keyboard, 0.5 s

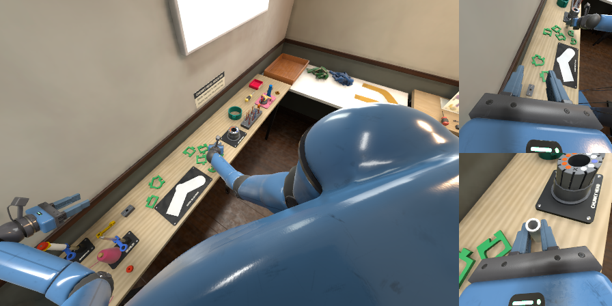R -79 852 645, 6 57 82, 100 0 -8, 23. L -588 607 181, 36 57 74, 90 0 -44, 47. Base. Camera 895, 0 83 56, 100 0 0

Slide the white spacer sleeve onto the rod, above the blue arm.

R> a30 r42 s34 k6 e9 j15 x23 L> a21 f1 s40 k6 q21 j1
